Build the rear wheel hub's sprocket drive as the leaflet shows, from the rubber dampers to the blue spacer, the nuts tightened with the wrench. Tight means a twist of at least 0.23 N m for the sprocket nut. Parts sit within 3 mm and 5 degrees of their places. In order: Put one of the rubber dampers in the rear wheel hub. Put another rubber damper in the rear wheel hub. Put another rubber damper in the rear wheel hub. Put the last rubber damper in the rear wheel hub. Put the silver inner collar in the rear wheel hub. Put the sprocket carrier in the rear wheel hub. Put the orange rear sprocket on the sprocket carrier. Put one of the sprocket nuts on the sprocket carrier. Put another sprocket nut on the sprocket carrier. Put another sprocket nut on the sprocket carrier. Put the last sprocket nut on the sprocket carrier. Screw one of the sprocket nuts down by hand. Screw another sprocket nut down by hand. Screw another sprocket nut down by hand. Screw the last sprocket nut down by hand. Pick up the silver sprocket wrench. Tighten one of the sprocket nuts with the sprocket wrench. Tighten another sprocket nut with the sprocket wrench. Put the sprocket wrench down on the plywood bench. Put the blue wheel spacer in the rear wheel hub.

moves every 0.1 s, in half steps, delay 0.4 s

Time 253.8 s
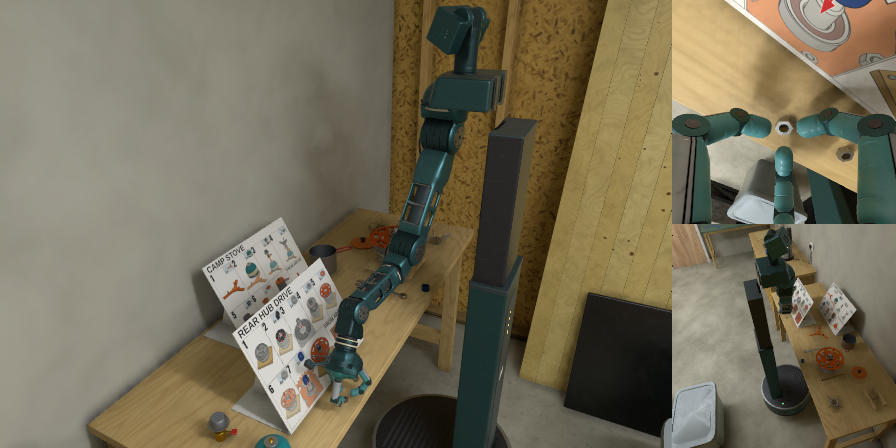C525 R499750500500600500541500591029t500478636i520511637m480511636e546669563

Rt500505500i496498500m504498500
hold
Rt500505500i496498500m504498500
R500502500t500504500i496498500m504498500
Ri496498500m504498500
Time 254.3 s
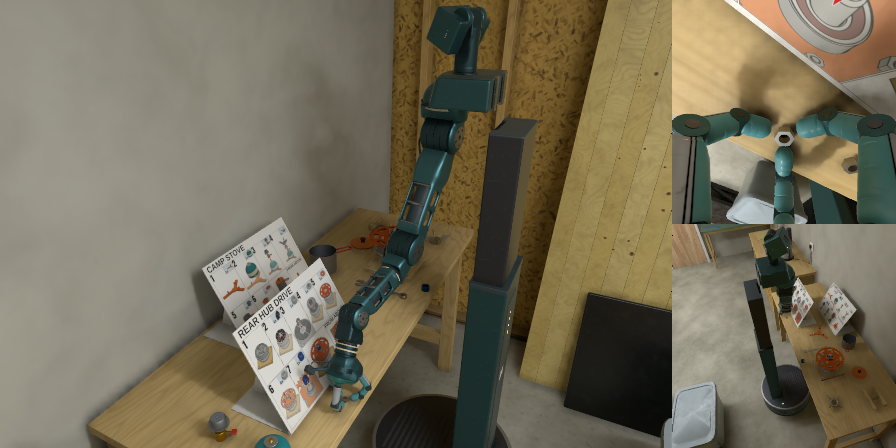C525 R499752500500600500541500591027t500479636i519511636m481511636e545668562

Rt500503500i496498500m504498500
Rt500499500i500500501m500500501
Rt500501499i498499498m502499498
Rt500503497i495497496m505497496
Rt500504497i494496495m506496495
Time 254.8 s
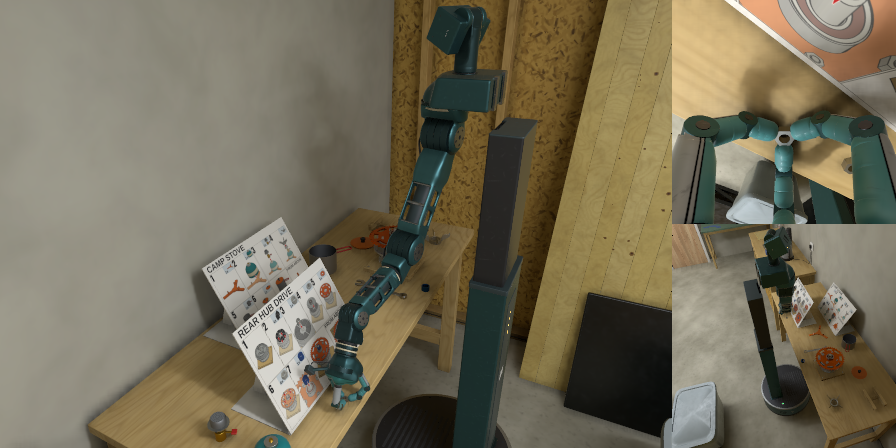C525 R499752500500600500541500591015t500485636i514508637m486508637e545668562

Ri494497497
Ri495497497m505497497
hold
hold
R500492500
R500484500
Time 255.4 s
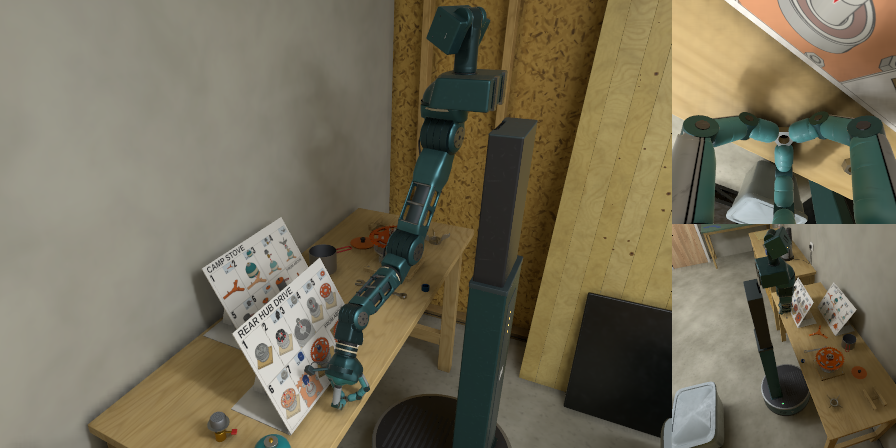C525 R499752500500600500541500591013t500485635i513507635m487507635e545668562

R500482500
R499478502
R498458506
R495436511498502503500
R487418521494502505500
R484406533491504506500
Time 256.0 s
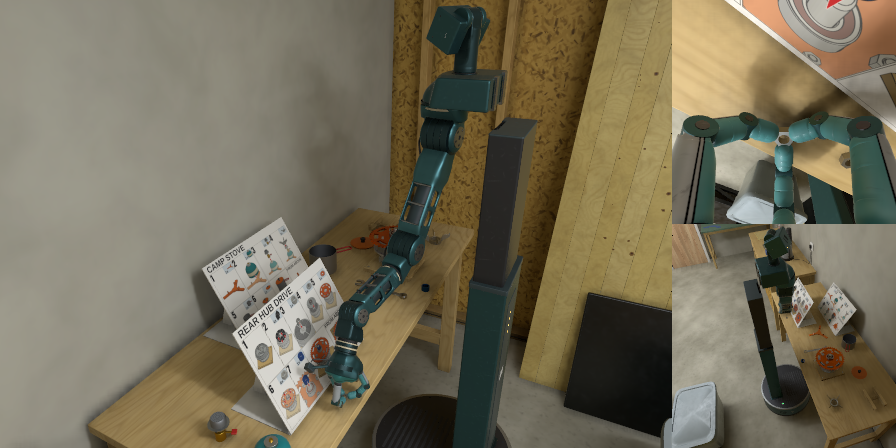C525 R499749500500600500541500591013t500485635i513507635m487507635e546669564

R477402542489504509500
R474404550489504512500
R472410556489506512500
R472414559491508513500
R470416562489508515500
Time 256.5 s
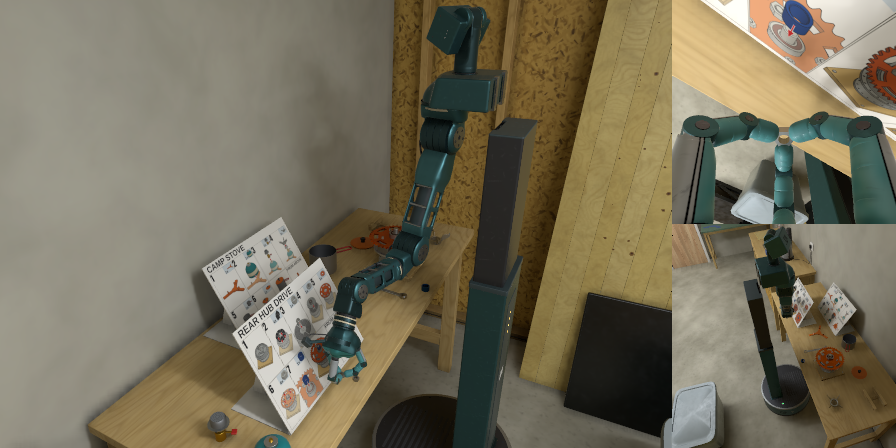C525 R496728505495600494542507590013t500485635i513507635m487507635e552674574

R469418566489508515500
R470422572491508516500
R469426576493510517500
R471432580494512518500
R472438583494512518500
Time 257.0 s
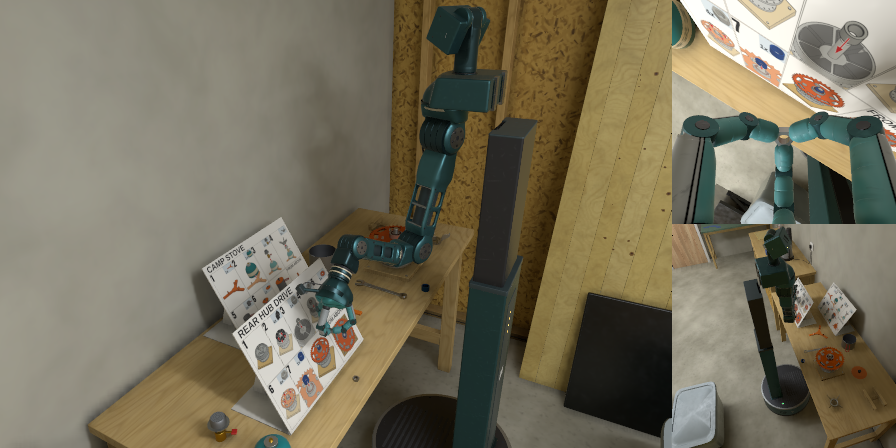C525 R488704521482597483546523586013t500485635i513507635m487507635e555677583

R472446589495514516500
R473452594498516516500
R477462600500518517500
R480470602501518516500
R484480604503518512500
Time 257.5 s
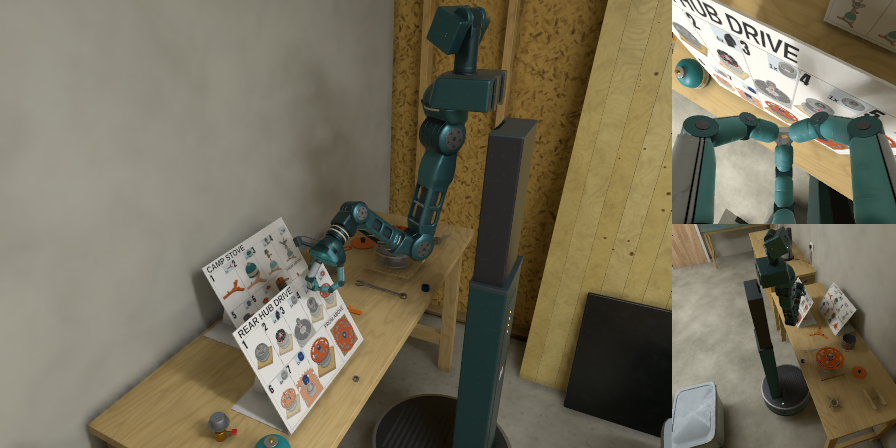C525 R479684543464591479549538578013t500485635i513507635m487507635e558678590

R488490608505520511500
R496498608506520509500
R501506607508520506500t500503499i495496497m505496497
R508512605509520504500i495496497m505496497
R515520605509522504500i496496497m504496497
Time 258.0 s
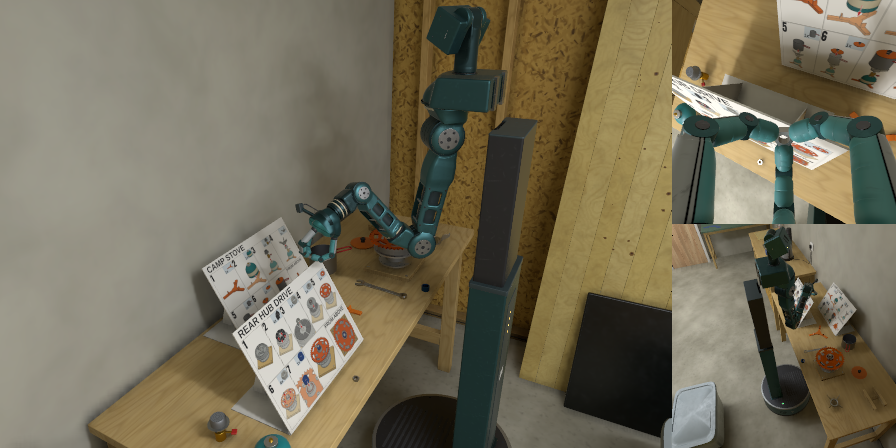C525 R473676571449585486556545570013t500485635i513507635m487507635e562679596

R524524604509522501500i496496497m504496497
R530530601508520499500t500503498i496496497m504496497
R537534596508520496500i496496497m504496497
R540536591509520494500i496496497m504496497
R547538589509520491500i496496497m504496497
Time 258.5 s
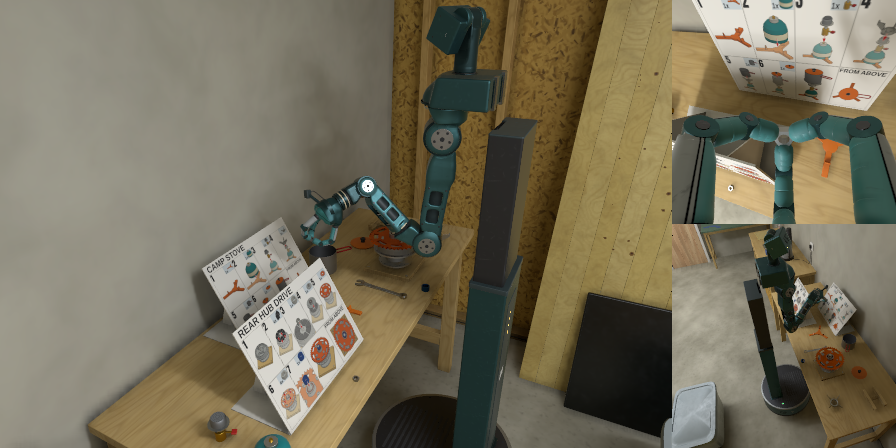C525 R475679601443582502566544561013t500485635i513507635m487507635e571680597

R552540585507520490500i496496497m504496497
R559540582505520489500i496496497m504496497
R563540580504520488500i496496497m504495497
R565540577502520484500i496496497m504495497
R567538574500520480500i496496497m504495497
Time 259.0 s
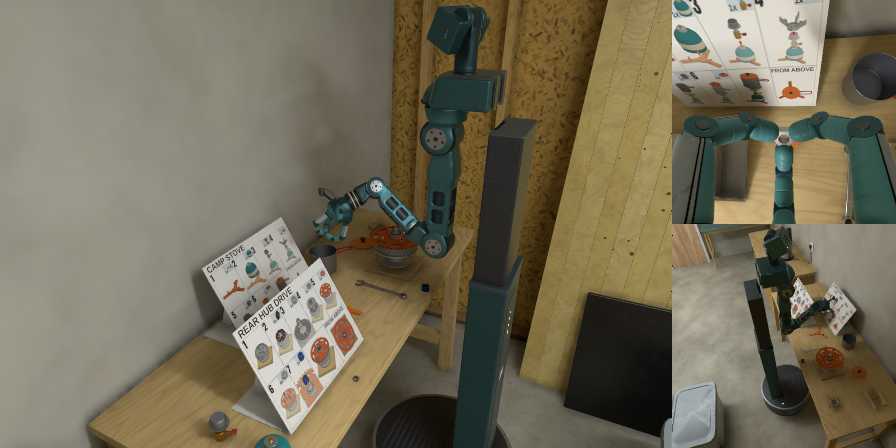C525 R487688627449584518578537550013t500485635i513507635m487507635e577680593

R572534575495520479500i496496497m504495497
R575528574492520477500i496496497m504495497
R577522571486520475500i496496497m504495497
R579516572482522474500i496496497m504495497
R578512569479520475500i496496497m504495497
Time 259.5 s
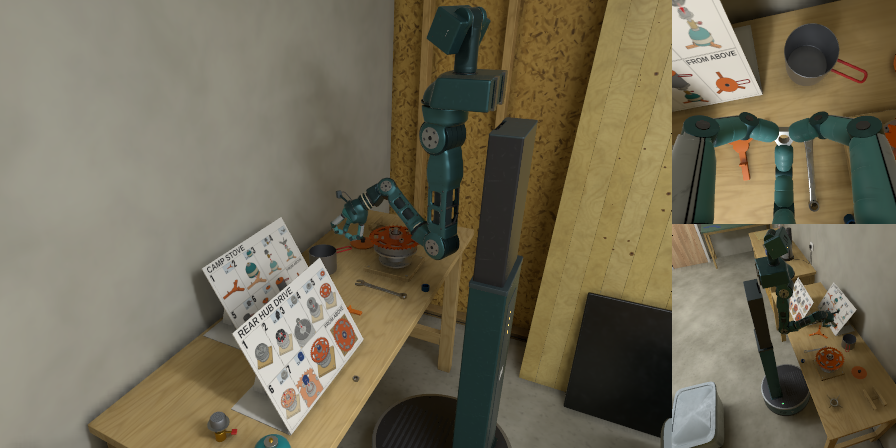C525 R505699649465590526590525535013t500485635i513507635m487507635e576680592

R577512564475520477500i496496497m504495497
R572516557474518481500i496496497m504495497
R565522547477514484500i496496497m504495497
R542528531484510488500i496496497m504495497
R521530515492506494500i496496497m504495497
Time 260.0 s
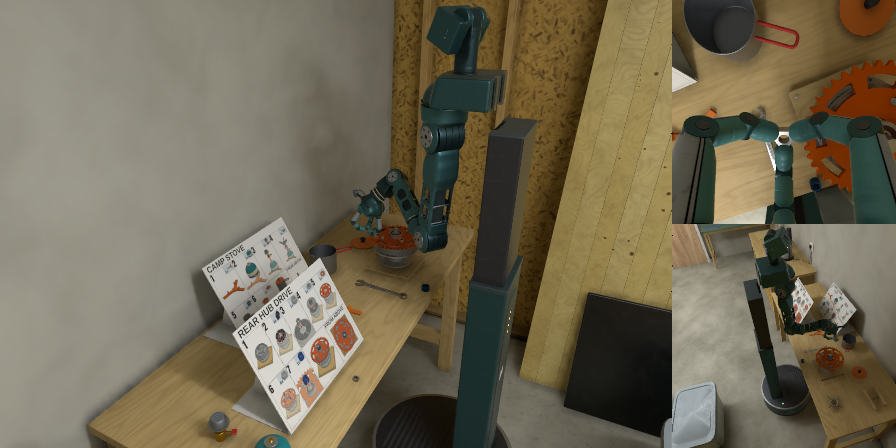C525 R527704668489598515598509515013t500485635i513507635m487507635e570679608

R506518505497502498500i496496497m504495497
Ri496496497m504495497
R500500500i496496497m504495497
Ri496496497m504495497
Ri496496497m504495497
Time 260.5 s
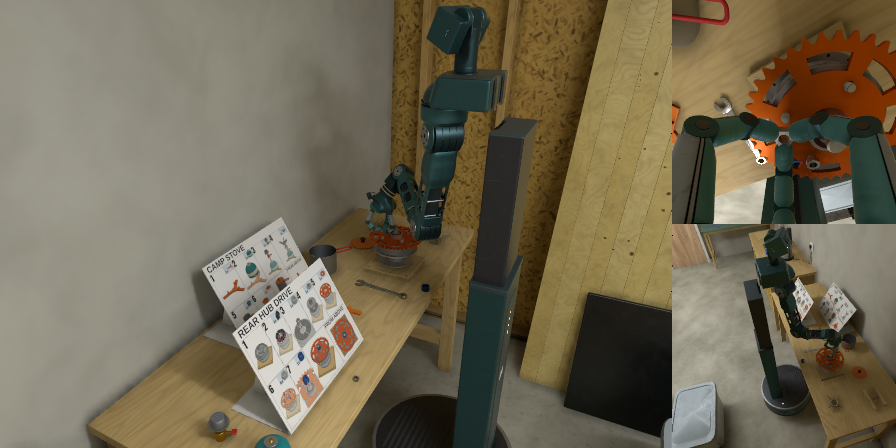C525 R540711677499600500600501504013t500485635i513507635m487507635e570678617

R500500500501500498500i496496497m504495497
R500504500i496496497m504495497
R498506499i496496497m504495497
R498508499i496496497m504495497
R500510500i496496497m504495497
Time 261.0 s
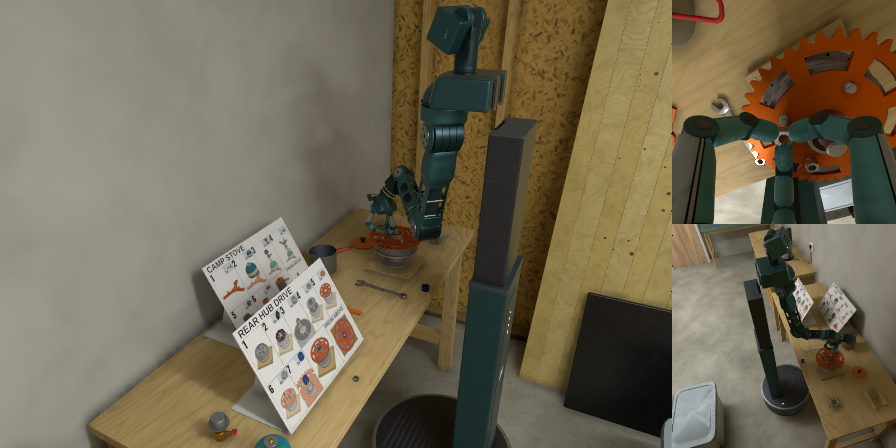C525 R540712677500600500600500504013t500485635i513507635m487507635e569678617

R500510500i496496497m504495497
R500508500i496496497m504495497
R500508500i496496497m504495497
R500510500i496496497m504495497
R500510500i496496497m504495497
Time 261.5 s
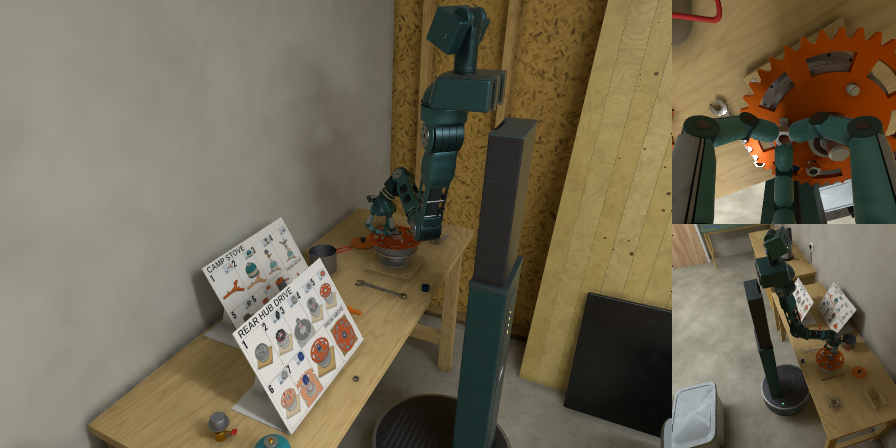C525 R540714677500600500600500504013t500485635i513507635m487507635e570678616

R501510498i496496497m504495497
R501510498i496496497m504495497
R500510500i496496497m504495497
R500508500i496496497m504495497
R500506500i496496497m504495497
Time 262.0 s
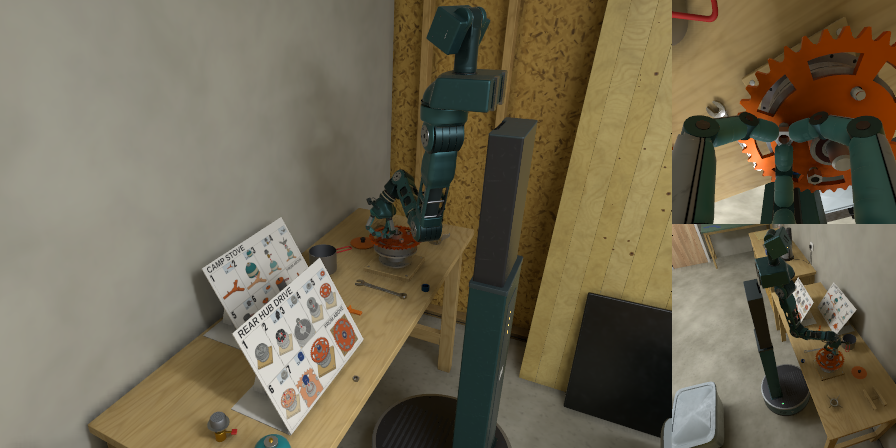C525 R540716677500600500600500504013t500485635i513507635m487507635e570678615

Ri496496497m504495497
R500500500i497496497m504495497
Ri497496497m504495497
Ri496496497m504495497
Ri497496498m504495497
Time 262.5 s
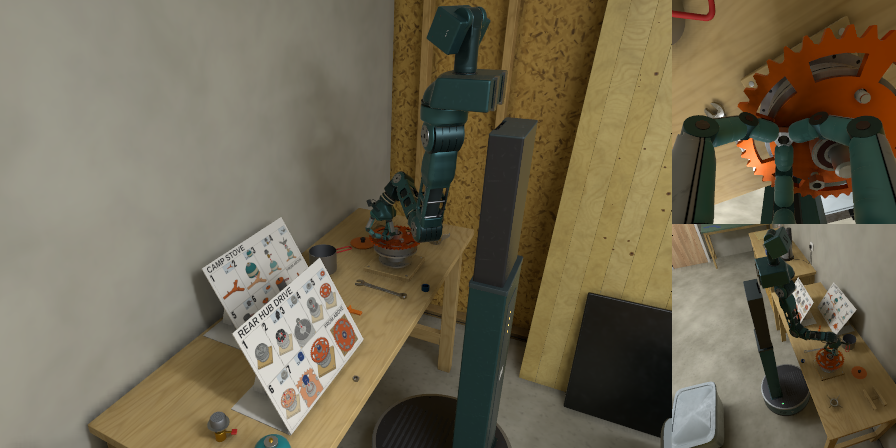C525 R540718677500600500600500504013t500485635i512507635m487507635e570678615

Ri497496498m504495497
Ri497496498m504495497
Ri497497498m503496498
Rt500501499i499499499m501499499
Rt500499500i501500500m499500500
Rt500498500i501501500
Rt500498500i502501500m498501500
Rt500497500i502501500m498501500
Ri502501500m497502500
Ri502501500
Rt500498501i502501501m498501501
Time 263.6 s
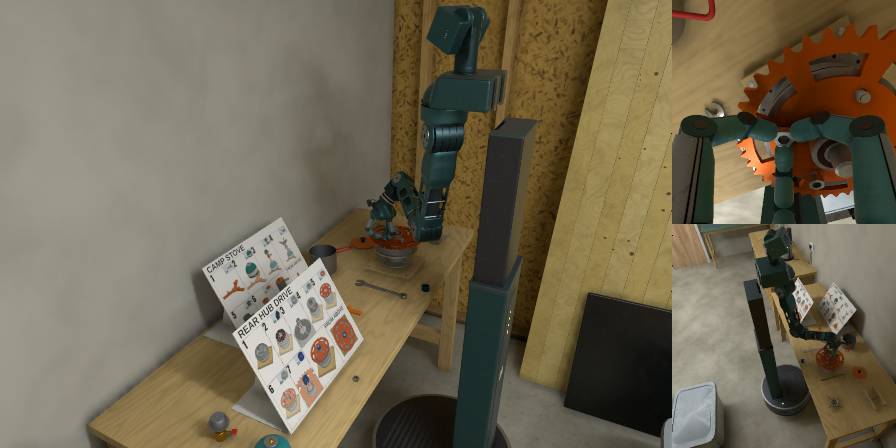C525 R540718677500600500600500504017t500483635i514508635m486508635e570678615

Ri502501501
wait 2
R500490500
R500482500
R500480500m499500500
R498478499500498500500t500497500i502501500m497501500
R488466496506494502500
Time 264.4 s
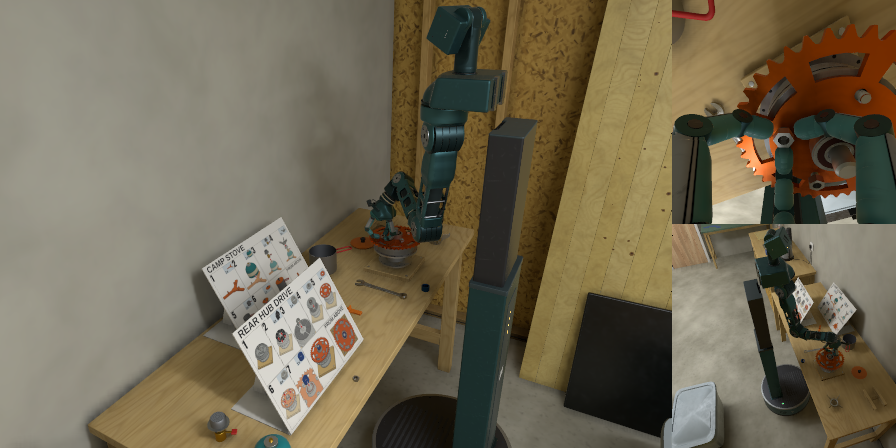C525 R540718677500600500600500504024t500480636i517510636m483510636e570678615

R474458491509488504500
R460468481514480508500
R447486474520476510500
R439498468522472511500
R439504465521470513500
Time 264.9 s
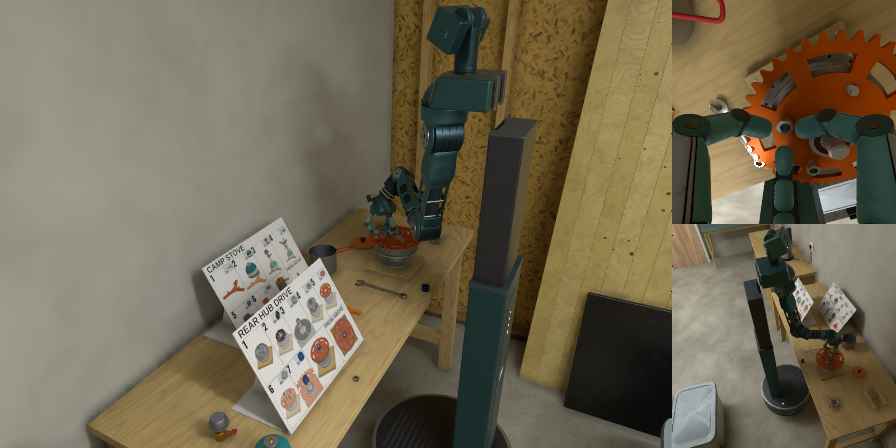C525 R538710676499600503600501508028t500477636i519511636m481511636e569678616

R441508462518470513500
R443508456518468513500
R444508452518468513500
R444504447516468512500
R446498441515466511500
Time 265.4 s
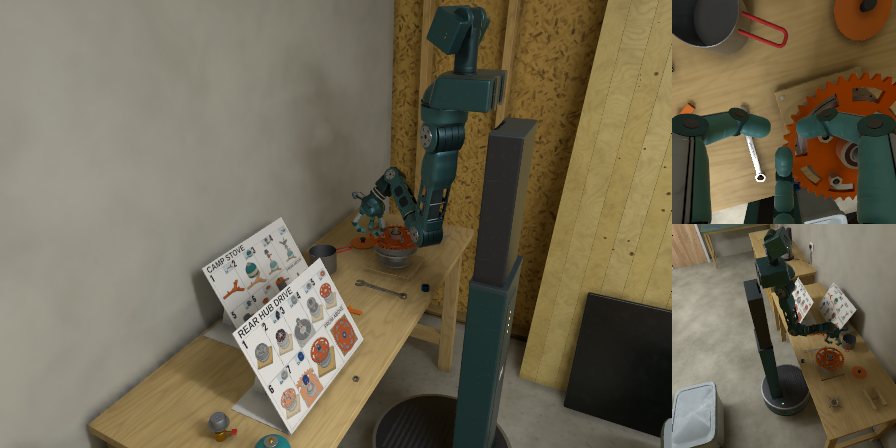C525 R523708669487597520594506533029t500477636i519511636m480511636e569680606

R448494435512466511500
R453490429510464510500
R457484424509464509500
R462480420507464508500
R467478416505462506500
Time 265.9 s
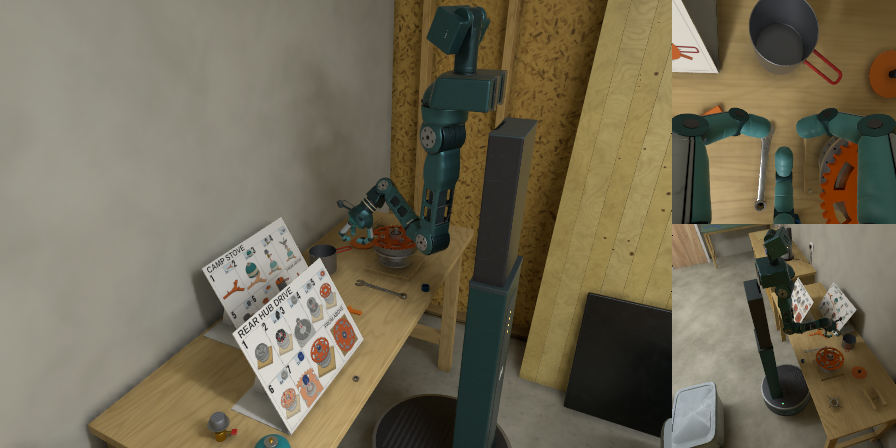C525 R507708654469591528579508561029t500477636i519511636m480511636e573680597

R473474411505462504500
R479474410505462504500
R485474408502462504500
R492474405500462503500
R503478404500462500500
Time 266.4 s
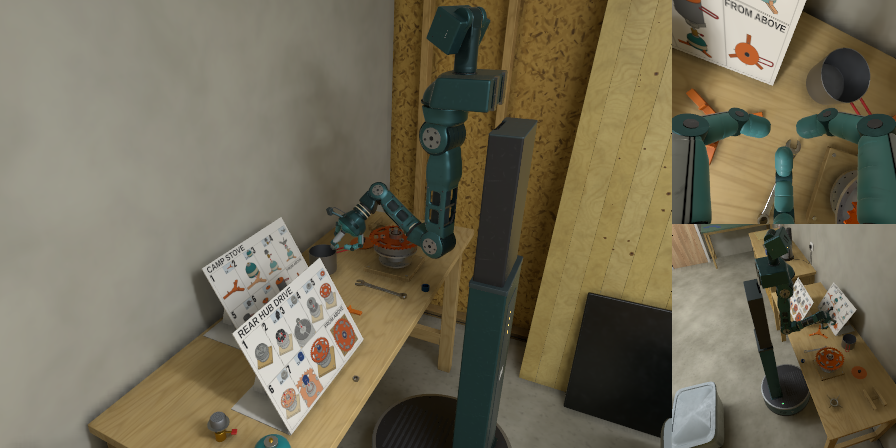C525 R496703632455587521552506585029t500477636i519511636m480511636e576680594

R509484403500462500500
R516490403500462500500
R523496403500460500500
R528502407500460497500
R531510409500462497500
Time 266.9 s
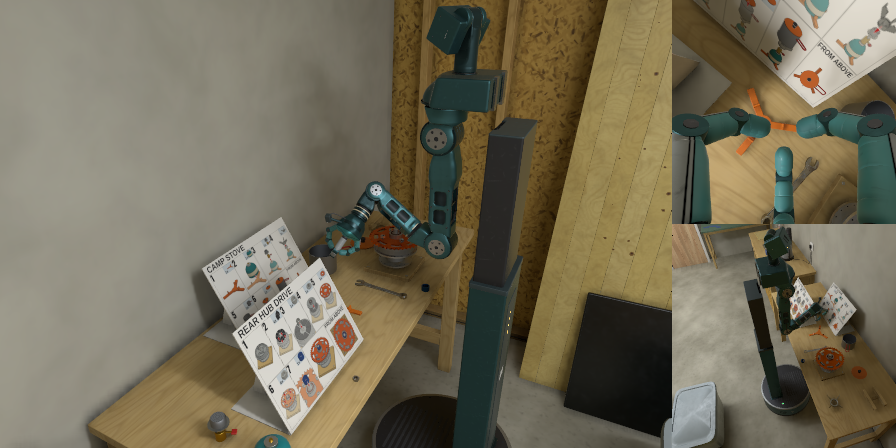C525 R493696605448585507519504598029t500477636i519511636m480511636e579680594

R531520414501462496500
R530526418501462491500
R526534420504464488500
R520540421505466486500
R512546422508466486500
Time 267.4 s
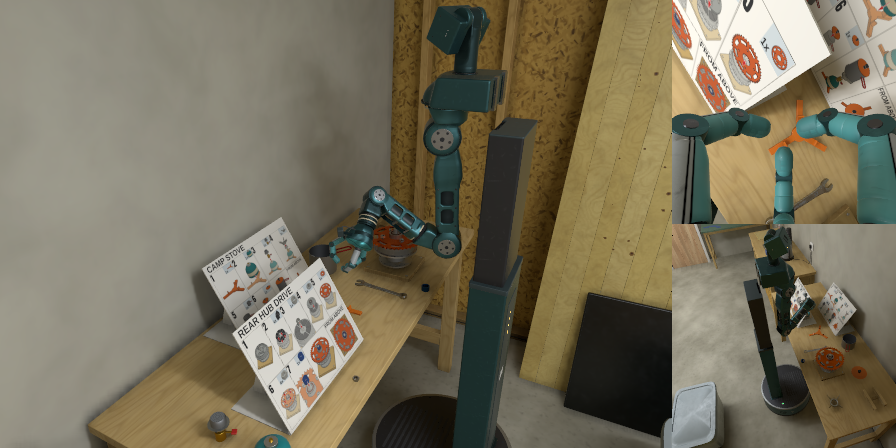C525 R501697579450586489483502598029t500477636i519511636m480511636e584680595

R506548423509466484500
R503550425512468484500
R500554426513470482500
R498556424516470482500
R498558422516470482500
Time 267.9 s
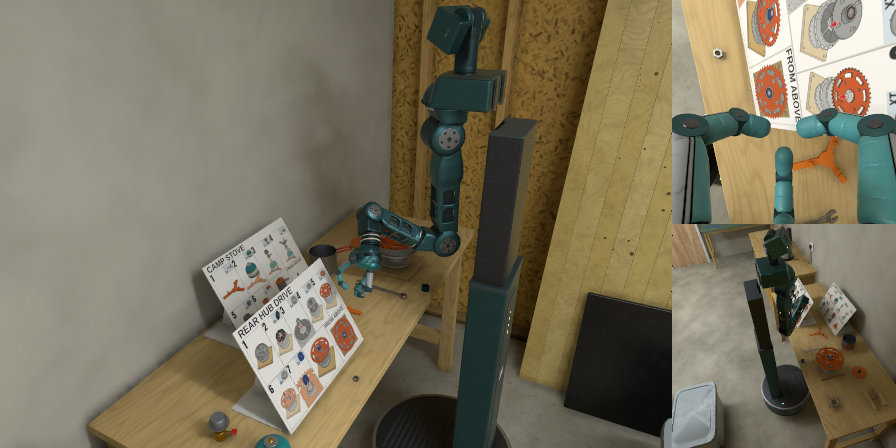C525 R507707557465592481451500587029t500477636i519511636m480511636e576680597

R498560422516472482500
R498564422517472483500
R499568427516474485500
R499568437513480485500
R499556460509486491500
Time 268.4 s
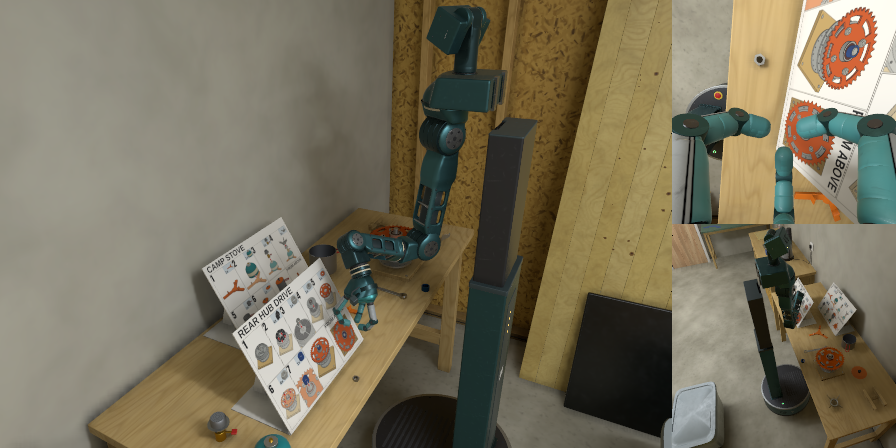C525 R507723536486598488428498570029t500477636i519511636m480511636e557678586

R501540481504492495500
R504522495
hold
hold
hold
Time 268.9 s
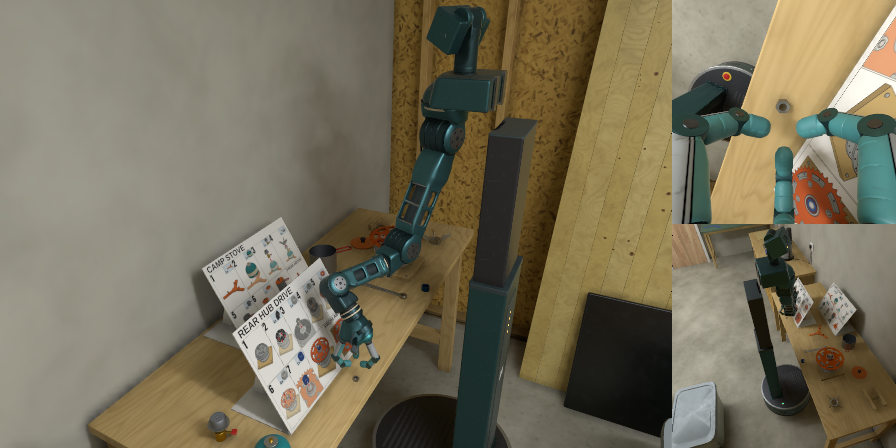C525 R507740520499600500416499555029t500477636i519511636m480511636e543670571

R498512499
R498526499
R497534500502500501500
R497536500
R500532500
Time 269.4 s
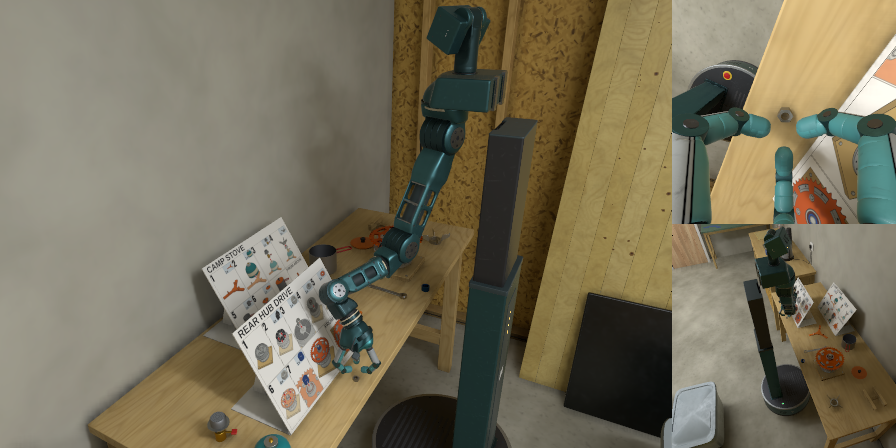C525 R508742520500600499416500554029t500477636i519511636m480511636e542670570

R500524500
R500512500
R500504500
hold
Rt500506500i496498500m504498500
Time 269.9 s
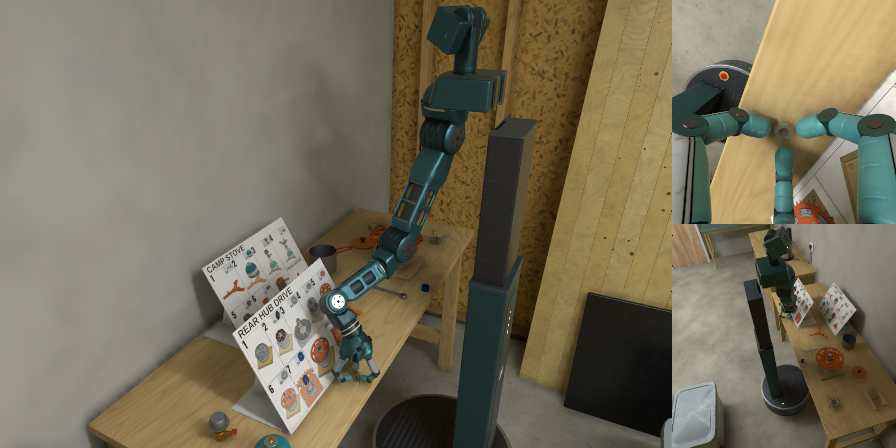C525 R507751520500600500416499554029t500477636i519511636m480511636e539668568

hold
Rm504498500
Rt500503500i496498500m504498500
Rt500503501i496498501m504498501
Rm504498501
Rt500504500i496498500m502499500
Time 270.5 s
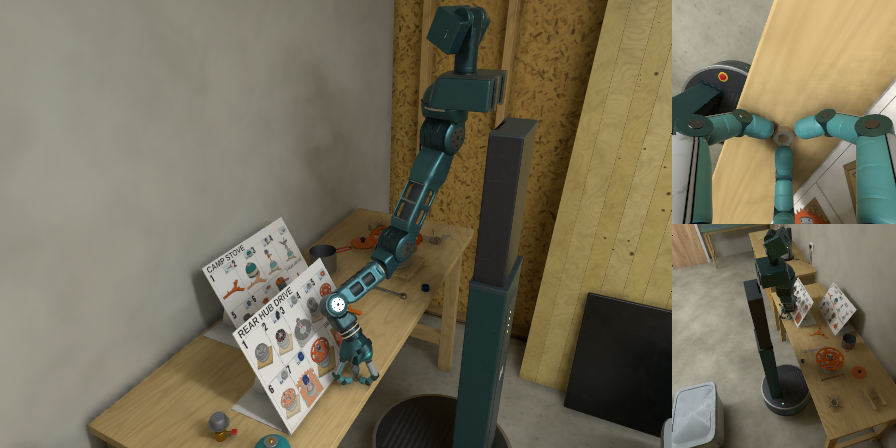C525 R507752519499600500416499554021t500482636i516509636m483510636e539668568

Rt500500499i498499498m502499498
Rt500502497i496497496m505497496
Rt500504496i493496494m507496494
Rt500504497m506496495
Ri494497496m506497496
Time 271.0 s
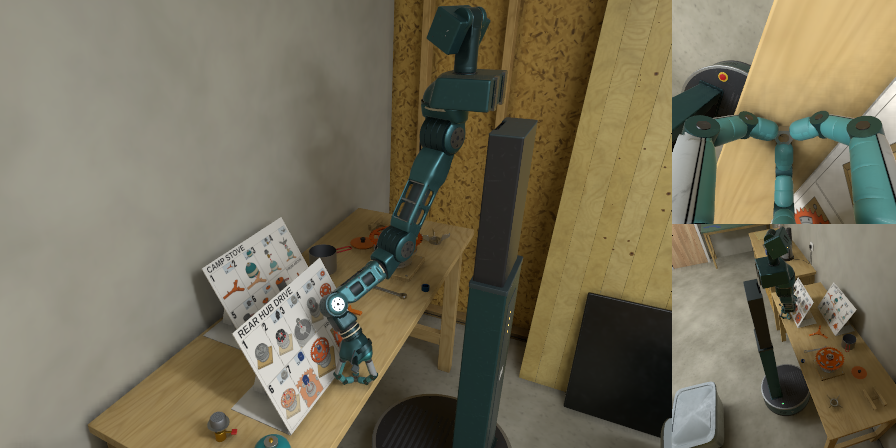C525 R507752519499600500416499554014t500485637i513508637m486508637e539668568

hold
hold
R500492500
R500484500
R502482501
R499478502500502500500
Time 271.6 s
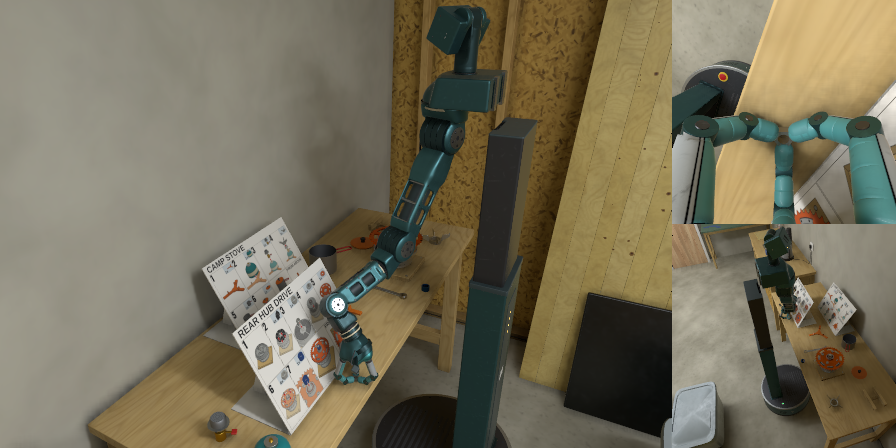C525 R507752520499600500416499554013t500485635i512507635m487507635e539668568

R495460504499504502500
R490438510496508502500
R481418519494516505500
R474406528491522509500
R470404535489526509500
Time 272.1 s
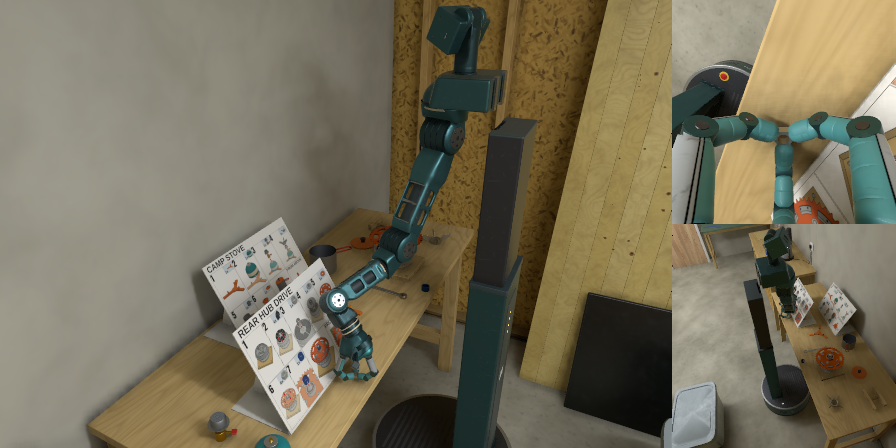C525 R507747520499600500417499555013t500485635i512507635m487507635e542670570

R466404537487530511500
R462406542487532511500
R461408546487534511500
R463416547487534511500
R464420550486534512500
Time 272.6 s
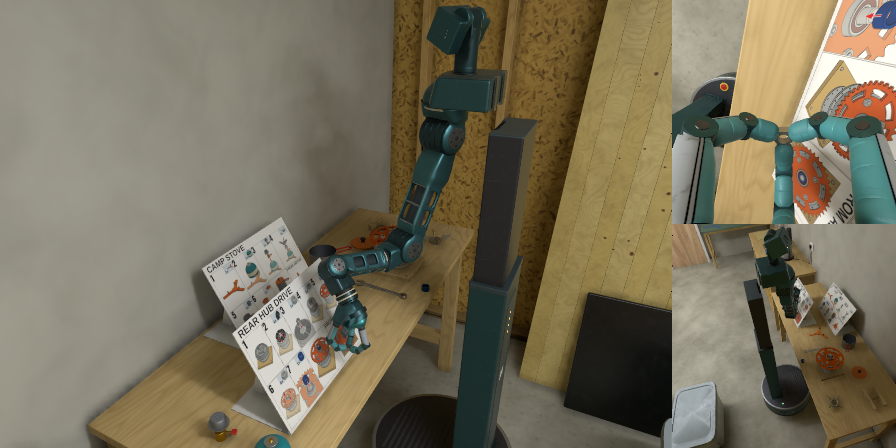C525 R500723526491599492428499570013t500485635i512507635m487507635e548675580

R464424553486534512500
R464428556489534512500
R466434557489534512500
R466440560489534512500
R469448564489534512500
